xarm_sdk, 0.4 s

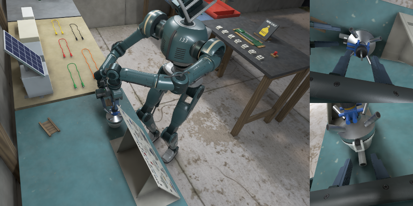R 515 -86 41, 30 79 -53, 94 -35 0, 43. L 548 -1 161, 0 0 -100, 35 94 0, 46. Base. Camera 1056 637 983, -57 -43 -70, -68 72 12
right.set_servo_cartesian([515.5, -86.5, 41.0, 179.7, -57.7, 69.7])
right.set_gripper_position(329)
left.set_servo_cartesian([547.8, -1.1, 160.8, 179.7, 0.1, 159.5])
left.set_gripper_position(357)
base.move(0.0, 0.0, 0.0)

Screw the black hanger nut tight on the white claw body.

right.set_servo_cartesian([496.9, -137.2, 113.2, 179.6, -57.7, 69.8])
left.set_servo_cartesian([548.3, -0.6, 226.1, 179.7, 0.2, 159.7])
base.move(0.2, 0.1, 0.0)
